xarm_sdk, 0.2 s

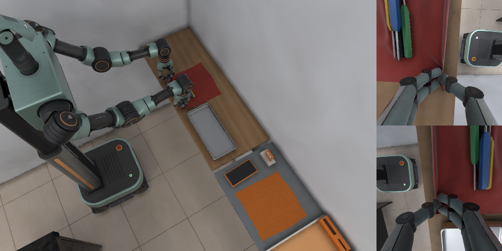R 593 -90 34, -6 10 -99, 100 1 -6, 0, tips 0 -7 146, 12 5 147, -12 4 147. L 594 103 34, -6 -12 -99, -100 -1 6, 0, tips 0 8 146, 12 -4 147, -12 -4 147. Base. Camera 304 -854 1493, 17 39 -91, 90 -44 -3
right.set_servo_cartesian([593.5, -89.8, 33.8, -176.5, -6.0, 90.2])
right.set_gripper_position(0)
right.move_thumb(0.0, -7.0, 145.6)
right.move_index(11.5, 5.3, 147.0)
right.move_middle(-11.5, 4.4, 146.6)
left.set_servo_cartesian([594.2, 102.9, 34.3, 176.5, -6.7, -89.3])
left.set_gripper_position(0)
left.move_thumb(0.0, 8.0, 145.5)
left.move_index(11.5, -4.2, 146.9)
left.move_middle(-11.5, -4.3, 146.8)
base.move(0.0, 0.0, 0.0)

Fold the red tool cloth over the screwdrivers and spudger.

right.set_servo_cartesian([587.2, -89.6, 37.8, -175.3, -9.0, 90.0])
right.move_thumb(0.0, 4.5, 140.0)
right.move_index(11.5, -4.1, 143.2)
right.move_middle(-11.5, -3.1, 143.1)
left.set_servo_cartesian([587.6, 103.3, 38.2, 174.9, -9.2, -89.0])
left.move_thumb(0.0, -4.3, 140.0)
left.move_index(11.5, 5.4, 142.5)
left.move_middle(-11.5, 5.2, 142.4)
base.move(-0.1, 0.1, 0.0)
